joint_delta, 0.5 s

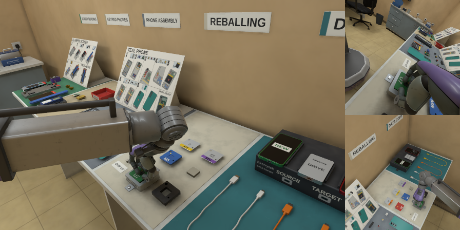R joints 13 83 200 28 -104 -109, 643 -62 23, -14 -8 -99, -20 98 -5, 3, tips 18 32 104, 18 63 104, 6 36 86, -8 32 78, -18 33 70. Torso joints 659. Base. Camera 482 -550 491, 45 76 -47, 84 -54 -8

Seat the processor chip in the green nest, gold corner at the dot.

R493515508504490513499t500501499i500501501m500500500r500500500l500500500 B500500500
